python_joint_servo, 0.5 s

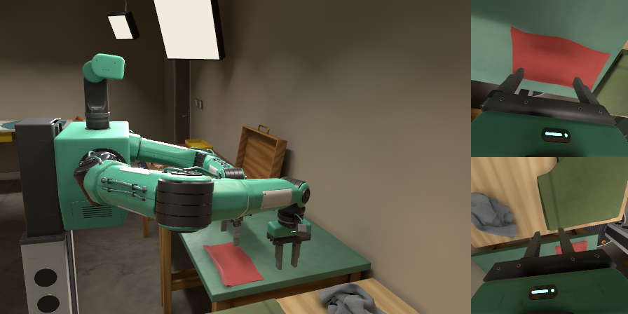R joints 114 66 -121 103 -83 79 -58, 554 -422 140, 0 1 -100, -100 -4 0, 36. L joints 76 2 -83 94 77 -97 97, 475 -128 93, -1 1 -100, 11 -99 -1, 104. Torso joints 648. Base. Camera 150 -1209 648, 29 93 -24, 96 -29 3
right.servo_j([1.982, 1.149, -2.113, 1.803, -1.443, 1.374, -1.011])
right.gripper.move(0.036)
left.servo_j([1.324, 0.027, -1.453, 1.643, 1.336, -1.700, 1.698])
left.gripper.move(0.104)
torso.move(0.648)
base.move(0.000, 0.000, 0.000)

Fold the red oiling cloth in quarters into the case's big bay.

left.servo_j([1.304, -0.020, -1.479, 1.590, 1.306, -1.670, 1.640])
